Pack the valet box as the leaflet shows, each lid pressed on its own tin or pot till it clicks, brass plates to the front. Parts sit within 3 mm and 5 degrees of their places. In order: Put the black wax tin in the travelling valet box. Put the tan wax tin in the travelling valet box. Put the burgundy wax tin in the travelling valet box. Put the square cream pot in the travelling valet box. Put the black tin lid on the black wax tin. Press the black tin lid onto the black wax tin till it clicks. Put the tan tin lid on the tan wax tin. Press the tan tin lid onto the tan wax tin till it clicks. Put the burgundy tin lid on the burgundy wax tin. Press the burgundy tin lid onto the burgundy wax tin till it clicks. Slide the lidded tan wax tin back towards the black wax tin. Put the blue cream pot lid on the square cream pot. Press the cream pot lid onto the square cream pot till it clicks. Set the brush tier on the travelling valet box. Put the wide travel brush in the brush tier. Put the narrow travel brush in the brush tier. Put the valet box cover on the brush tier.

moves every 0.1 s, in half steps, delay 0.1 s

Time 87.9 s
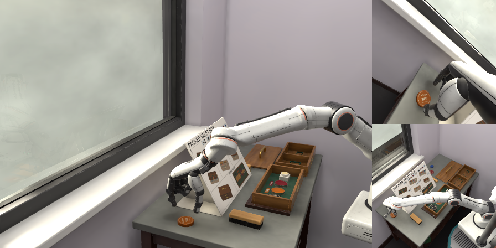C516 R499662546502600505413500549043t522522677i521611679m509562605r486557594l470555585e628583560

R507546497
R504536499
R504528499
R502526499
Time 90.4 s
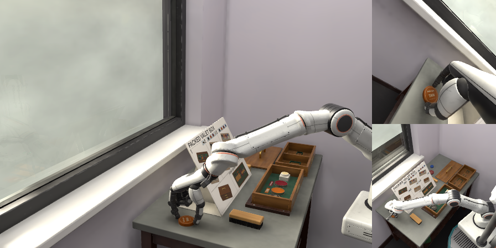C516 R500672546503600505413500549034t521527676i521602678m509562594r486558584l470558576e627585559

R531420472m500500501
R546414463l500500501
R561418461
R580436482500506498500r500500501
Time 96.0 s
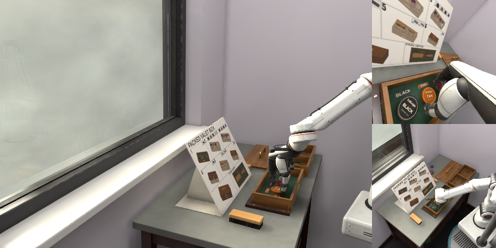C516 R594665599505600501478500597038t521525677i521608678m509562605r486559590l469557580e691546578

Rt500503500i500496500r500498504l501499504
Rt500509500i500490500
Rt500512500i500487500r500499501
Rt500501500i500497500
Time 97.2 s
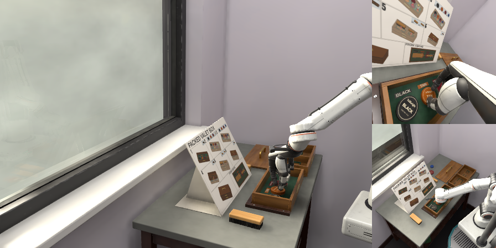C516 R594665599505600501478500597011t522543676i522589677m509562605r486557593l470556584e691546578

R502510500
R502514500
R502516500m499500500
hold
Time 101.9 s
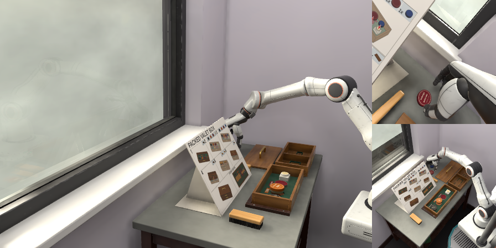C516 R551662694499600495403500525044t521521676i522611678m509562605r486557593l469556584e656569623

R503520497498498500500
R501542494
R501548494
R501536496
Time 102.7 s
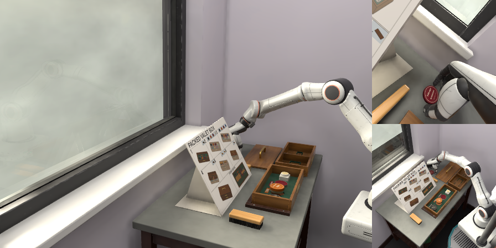C516 R551674693499600494403500524044t521521676i522611678m509562605r486557593l469556584e654572625

hold
hold
Rt500506500i500495500
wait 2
Rt500505500i500495500
Rt500505500i500495500
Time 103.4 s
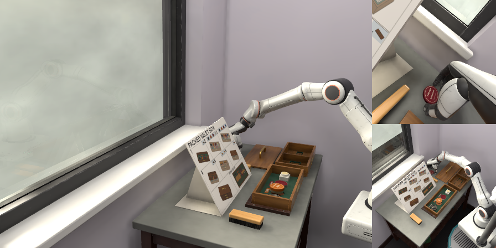C516 R552674693499600494403500524040t521524677i521608678m509562605r486557593l469556584e654572625

Rt500505500i500495500
Rt500506500i500495500
Ri500495500
Rt500506500i500494500
Rt500504499i500496499m500500499
Rt501506499i501494499m500500496r500500496l501500497
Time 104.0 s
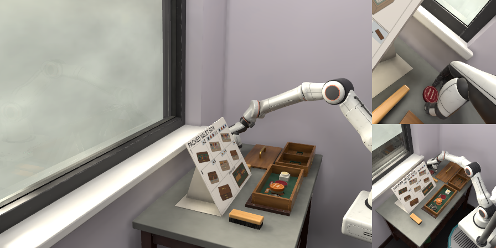C516 R551674693499600494403500524035t521527677i521605679m509562605r486557593l469556584e654572625

Ri501494499m500499495
Rt501507499i501493499m500500495r500500496l501501496
Rt500507499m500500495r500500496l501501496
hold
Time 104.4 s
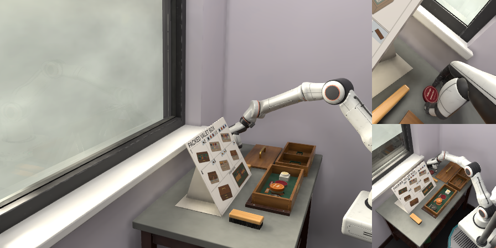C516 R552674693499600494403500524034t521527677i522604678m509561600r486557590l470556581e654572625

Rm500500496r500501496l500501497
hold
R503496497i500494499m500501497r499501497l500501498
R505480495r499502498
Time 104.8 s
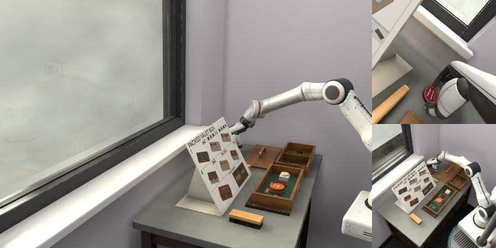C516 R552674693499600494403500524034t521527677i522604678m509561595r486558585l470558577e654572625

R517458488500498500500
R533440475500496502500t500506499r500501500
R551442459500494500500m500500501
R566450448500492500500
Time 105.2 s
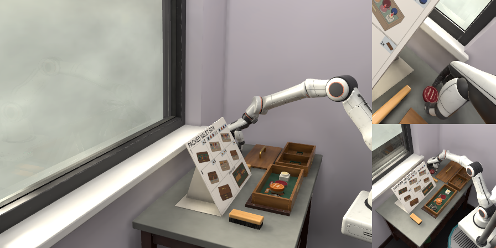C516 R555667691499600494403500523034t521528676i521603678m509562594r486559583l469558576e658567621

R576460440499490498500i501495500l501499501
R579468434499490498500
R580474431499490498500t500505500r500500501
R577476428499490498500
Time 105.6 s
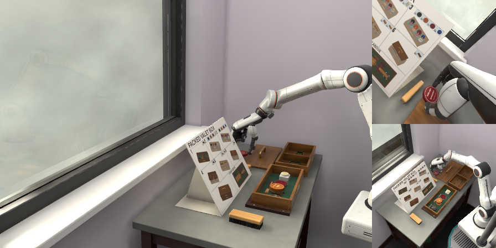C516 R570658678498600495401499517034t521528676i521604678m509562594r486559584l470558576e670556610

R570482422497488497500
R559490413497486497500
R553496406497484497500
R546496402497482497500
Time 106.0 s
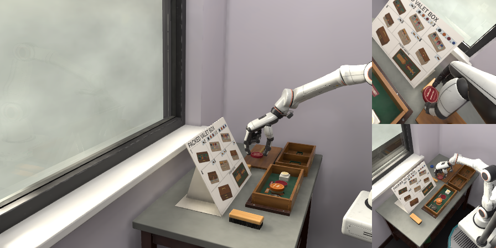C516 R584654661498600495400499509034t521528677i521604678m509562594r486559585l470557577e683548596

R541496403497480497500
R540498401499478498500
R538500398499478498500
R538504402497478497500
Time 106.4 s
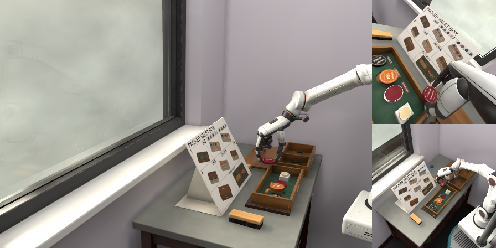C516 R593653640499600495400499495034t521528677i521604678m509562594r486559585l470557577e693546584

R534514409497478497500
R528526424497482497500
R521534447497488497500
R511536470
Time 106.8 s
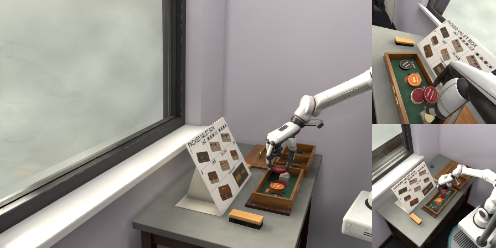C516 R600656621501600496402500480034t521528677i521604678m509562594r486559585l470557577e702545576

R505530487498496500500
hold
R502502500
hold
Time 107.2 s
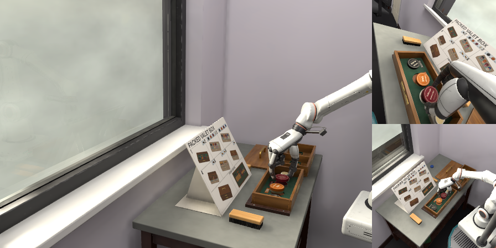C516 R602662617502600495403500477034t521528677i521604678m509562594r486559585l470557577e701545577

hold
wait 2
R500498502
hold
R501500502
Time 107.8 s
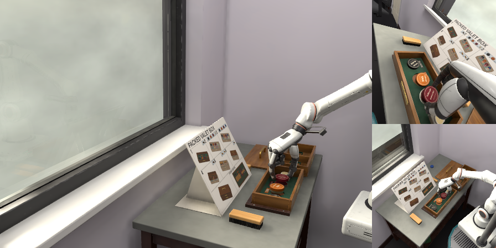C516 R601662617501600495403500477034t521528677i521604678m509562594r486559585l470557577e701545577

hold
hold
R499504496
R498508491
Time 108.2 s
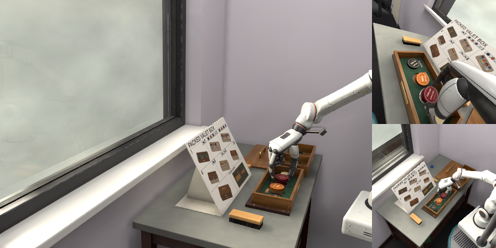C516 R602662617501600495403500477034t521528677i521604678m509562594r486559585l470557577e701545577

R497512493
R499514498
R502514500
R502514500
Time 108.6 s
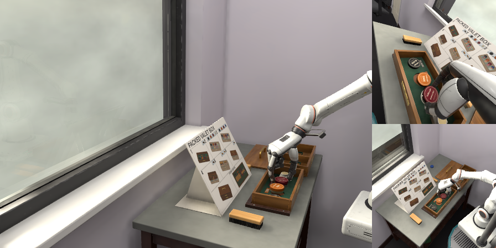C516 R601665616502600494403500477034t521528677i521604678m509562594r486559585l470557577e700545578

R502512500
R502512500
hold
R500502500
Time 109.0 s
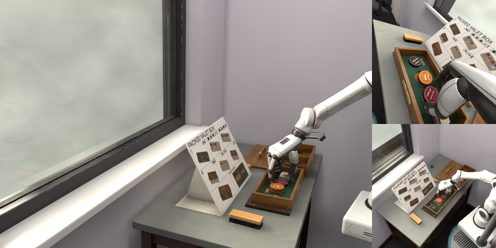C516 R601668616502600494403500477034t521528677i521604678m509562594r486559585l470557577e698545579

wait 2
Rt500504499i500496499m500500501
Rt500501500i500499500m500500501
Rt500499500i500501500m500500499
Rt500499500i500501500m500500499
Rt500498500i500502500
Rt500497500i500503500
Rt500497500i500503500
Rt500499500m500499504r500500503l500499502
R502498500t500501500m500499508r500498504l500498504
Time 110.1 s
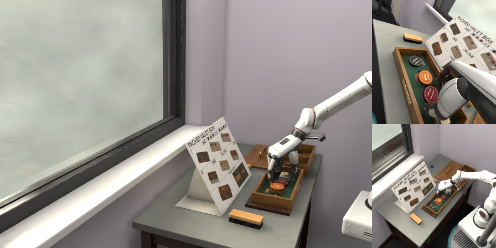C516 R601668616501600495403500477040t521524677i521607678m509562594r486559585l470557577e698545579

R502490500m500500508r500497505l501497504
R500482500m500500506r500498504l501499504
R500482498r500500503
R502486499m500500502r500500502l500500502
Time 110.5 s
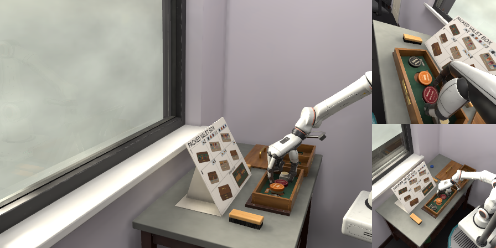C516 R601666616501600495403500477039t521525677i521608678m509562603r486556590l470555581e699545579

R502492499i500499500r500501502l500500502
Rr499501502
hold
Rt500504500i500496500
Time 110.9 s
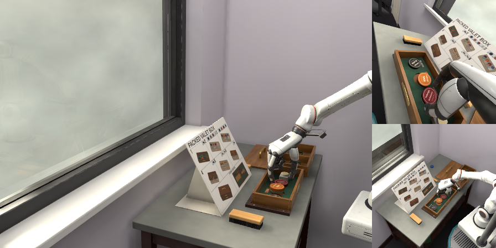C516 R601665616501600495403500477038t521525677i521608678m509562605r486557593l470555584e700545578

Rt500510500i500490500
Rt500513500i500487500
Rt500512500i500487500
Rt500505500i500493500
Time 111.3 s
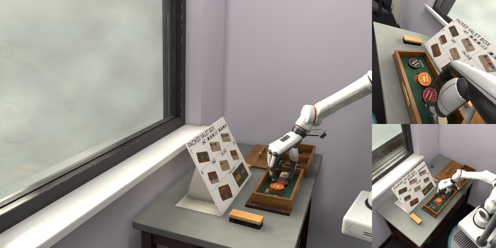C516 R601665616501600495403500477022t521536677i521597679m509562605r486557593l470555584e700545578

Rt500504500i500495500
Rt500501499i500496499
Rt501507498i501492498m500500498r500500498l501501498
Rt500502500i500500499m500500501r500500501l501500500
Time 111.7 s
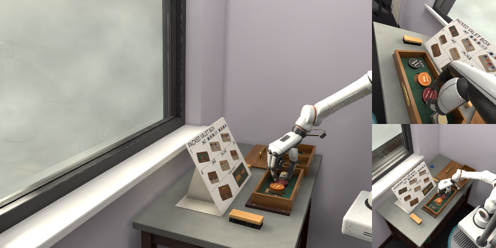C516 R601665616501600495403500477011t521542676i522588678m509562604r486557593l470555584e700545578

R500504500r500500501l500500501
R500510500i499504501l500500501
R502516500
R502518500
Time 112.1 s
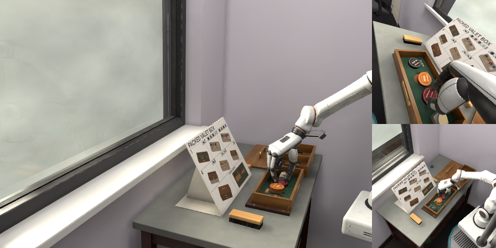C516 R601666616501600494403500477011t521542677i522589678m509562606r486557594l470555585e700545578

hold
Ri499502501
Ri499503501
hold
R504514501t499501500
R504498501i499504501
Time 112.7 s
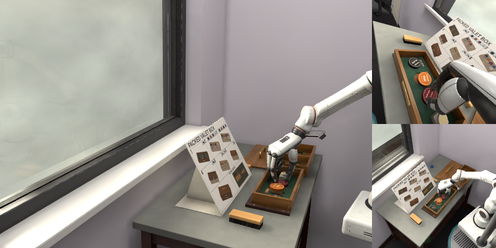C516 R601666616501600494403500477011t522542677i522588678m509562606r486557594l470555585e699545579

R500478498t499498500i499507501
R493456488502496499500t500491500i499512500
R487446476505492497500t500486500i500513499
R479458460506490499500t500483500i500514499
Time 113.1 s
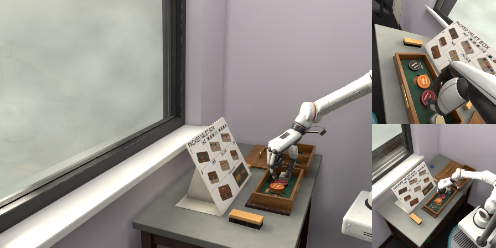C516 R600660614502600496403501475021t521537677i521598679m509562606r486557594l470555585e702546577

R474476447506488501500t500487500i500510500
R475490451503488505500
R482498465501490506500
R492500482
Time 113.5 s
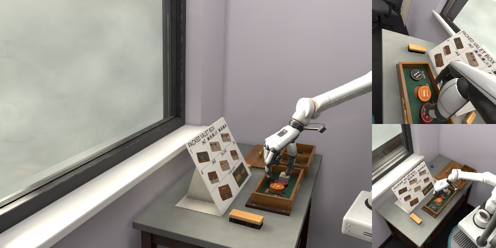C516 R595656605501600500406501467042t521522677i521610678m509562606r486557594l470555585e705546575

hold
hold
hold
R500522498
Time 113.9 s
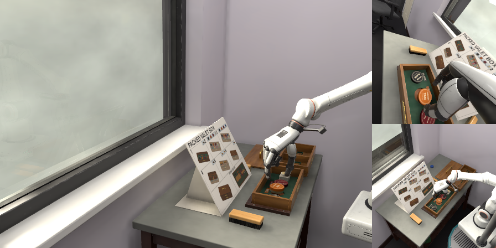C516 R594656603500600500406500466042t521522677i521610678m509562606r486557594l470555585e705546576

R499542496
R499546496498498500500
R500536498
R500530500
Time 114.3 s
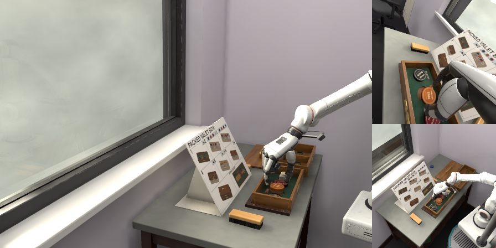C516 R594663602501600499406500465042t521522677i521610678m509562606r486557594l470555585e701545578

R502526500
R502516500
hold
hold
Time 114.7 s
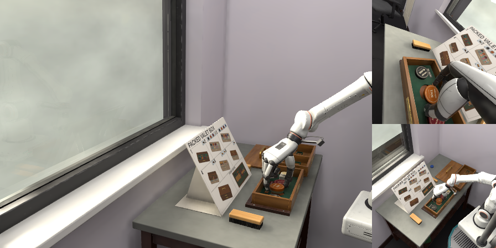C516 R594668602501600499406500465042t521522677i521610678m509562606r486557594l470555585e698545579

hold
Rt500507500i500494500
hold
Rt500507500i500494500
Rt501500500i500494500
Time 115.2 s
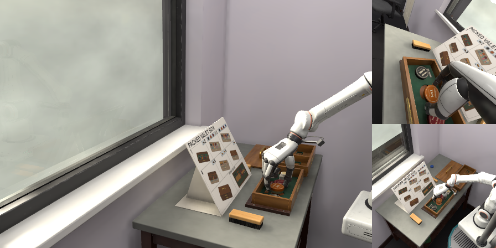C516 R594668602500600499406500465034t521528677i521606678m509562606r486557594l470555585e698545579

Rt501503499i501496499m500500499r500500499
Rt501507499i501493499m500500496r500500497l501500497
Rt500512498i501491498m500499495r500500496l501501496
Rm500500495r500500496
Ri501490499m500500495r500500496l501501496
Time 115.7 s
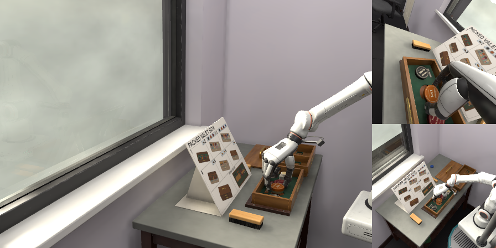C516 R594668602500600499406500465033t521528676i522604678m509561602r486557591l470556582e698545579

Rm500500495r500500496
Rt501510499m500500496r500501496l501501497
Ri501490498m500500496r500501496l500501497
Rm500500496r500501496l500501497
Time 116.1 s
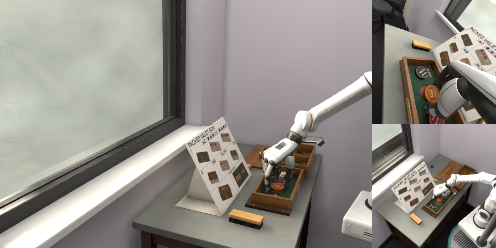C516 R594668602500600499406500465032t521529676i522604678m509561596r486557586l470557578e698545579

R502494499m500500496r500501496l500501497
R501486494
R501484488m500502498r499502497l500501498
R500488482
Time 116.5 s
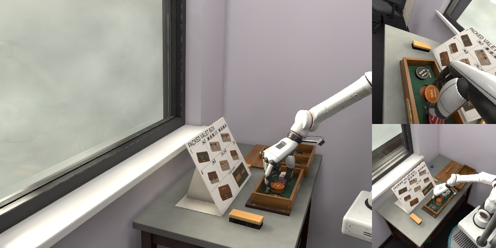C516 R594667602500600499406500465033t521528677i522603678m509561591r486558582l469558574e699545579

R502494482
Rm500501499r500502499l500500499
hold
hold
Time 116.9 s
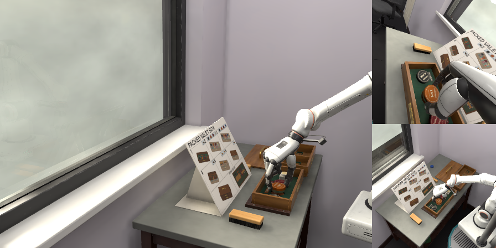C516 R594666598500600499406500465034t521528677i522603678m509563590r486560580l469559573e701545578

R500500502
R499504504
R501506504
R501508502
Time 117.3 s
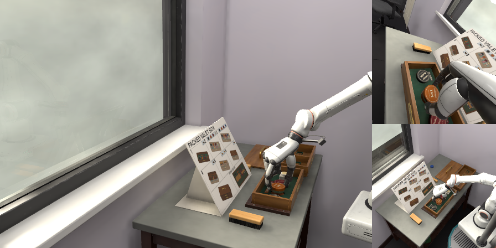C516 R593666599500600499406500465034t521528677i522603678m509564589r486561579l468559572e701545578

R502510500
R502512500
R502512500
R500510500
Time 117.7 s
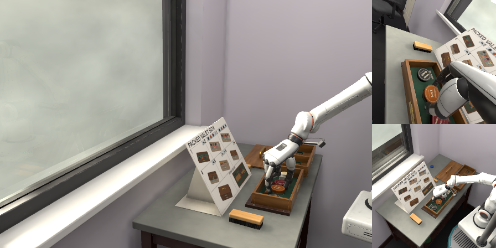C516 R593669599500600499406500465034t521528677i522603678m509564589r486561579l468559572e699545579

R500508500
hold
hold
R502496500
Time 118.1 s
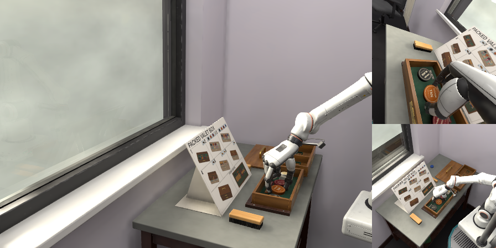C516 R593669599501600499406500465034t522528677i522603678m509564589r486561579l468559572e698545579

R502486500
R502480500
R502478500
R500486502
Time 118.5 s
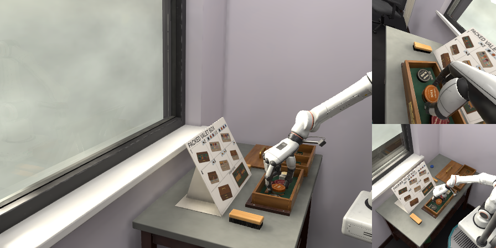C516 R594667599500600499406500465034t521528677i522603678m509564589r486561579l468559572e700545578

R500494502
hold
hold
R500500498499500498500
R500502498497500495500
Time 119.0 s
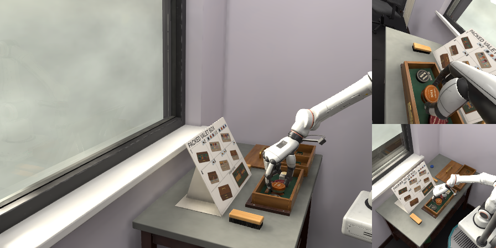C516 R593666599500600499406500465034t521528677i522603678m509564589r486561579l468559572e701545578

R500506500
R501508502
R502510500
R502512500
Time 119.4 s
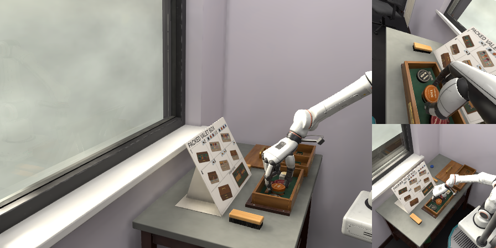C516 R593667599503600498406502465034t521528677i522603678m509564589r486561579l468559572e699545579

R502512500
R500512500
hold
R502504500
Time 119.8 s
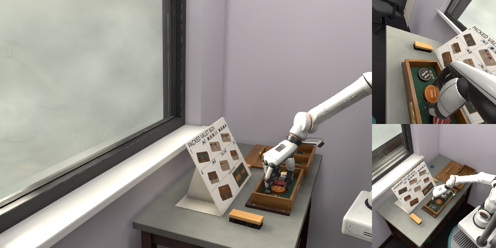C516 R593669599502600497406501465034t521528677i522602678m509564589r486561579l468559572e697545580

hold
hold
R500498500500500500500
hold
hold
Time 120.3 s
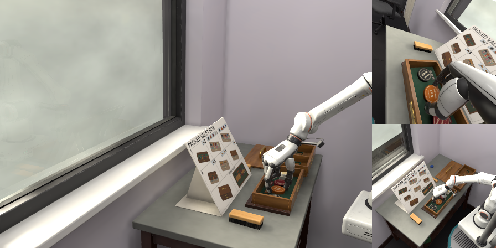C516 R593669599502600497406501465034t521528677i522603678m509564589r486561579l468559572e698545580

hold
R502500500t500507499i500495499
Rt500501500i500499500
Rt500499500i500501500
Rt500498500i500501500
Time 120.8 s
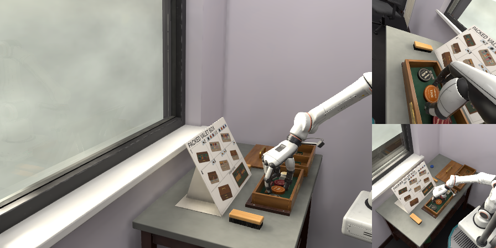C516 R593669599502600497406501465035t521527677i521603678m509564589r486561579l468559572e698545580

Rt500498500i500502500
Rt500498500i500503500
Rt500498500i500504500
hold
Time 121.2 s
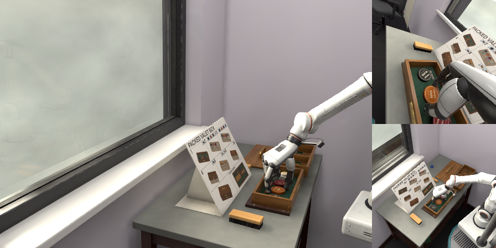C516 R593669599502600497406501465038t521525677i521605678m509564589r486561579l468559572e698545580

R500492500i500503500
R502474500
R502452509498502500500t500506500i500497501m499498516r500496515l502496513
R504434526494506501500
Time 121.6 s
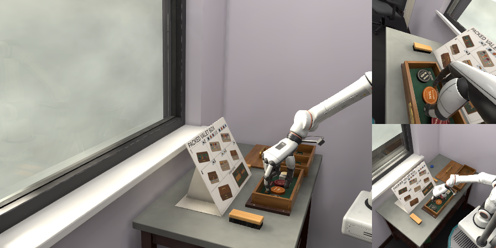C516 R593666599502600497406501465041t521523677i521609678m509564590r486561580l469559572e699545579

R505432548487510503500i500496500
R506442578480516506500t500506499i500495499r500500502l500500502
R505460600476522507500t500501500i500498500
R502472612474526506500
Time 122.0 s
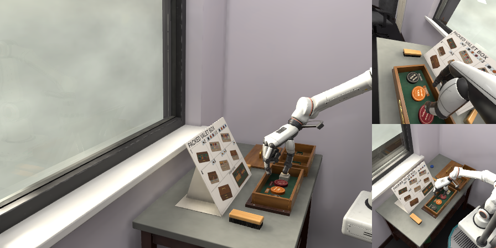C516 R594653611497599486403494475030t521531676i522603678m508562605r486557594l470555585e702545577

R497482610476528505500
R486486612481530504500
R477492608485532501500
R469494606488534499500
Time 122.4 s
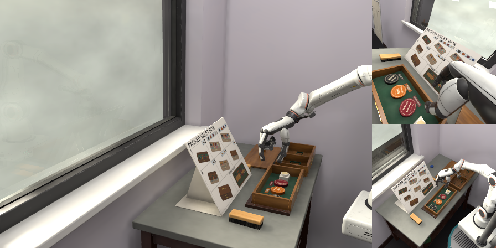C516 R592648633488595471401487497032t521530677i522604678m508562605r486557593l470555585e693546586

R463498604490536498500
R459498603492536498500
R458500601492534498500
R454502598495534497500
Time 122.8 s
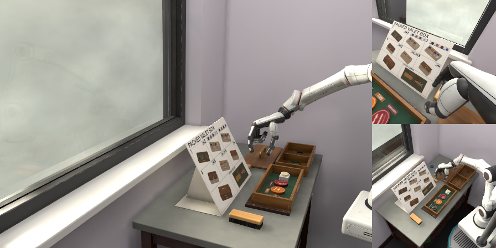C516 R583648655483593466403490523032t521530677i522604678m508562605r486557593l470555585e685548598

R453504596497532497500
R451504595499530498500
R450504597500530498500
R449506595505528497500
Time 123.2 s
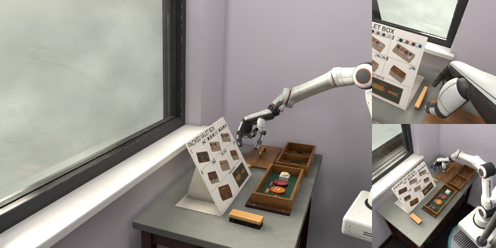C516 R573649676479592466410496544032t521530677i522604678m508562605r486557593l470555585e676553609

R447508592507526496500
R444510590510524494500
R442514589510522492500
R441516587512520491500
